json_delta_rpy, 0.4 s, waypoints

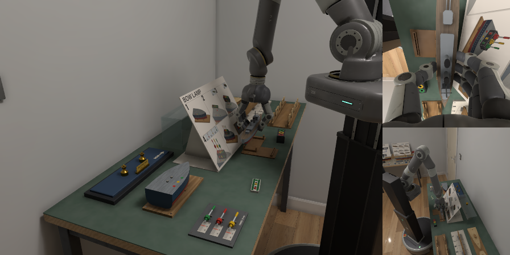R 172 -344 903, 3 -3 -100, 69 -72 5, 36, tips 0 -32 176, 30 27 179, 0 28 178, -30 28 178. Base. Camera 820 664 1334, -33 -88 -35, -93 36 -2

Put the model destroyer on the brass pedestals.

{"arm": {"position": {"x": 121.8, "y": 90.6, "z": 46.7}, "rotation": {"roll": 0.3, "pitch": 0.2, "yaw": 0.0}, "grip": 0.14, "thumb": {"thumb_x": 0.0, "thumb_y": 15.9, "thumb_z": -4.6}, "index": {"index_x": 0.0, "index_y": -8.4, "index_z": -2.1}, "middle": {"middle_x": 0.0, "middle_y": -7.4, "middle_z": -1.7}, "ring": {"ring_x": 0.0, "ring_y": -8.1, "ring_z": -2.1}}}
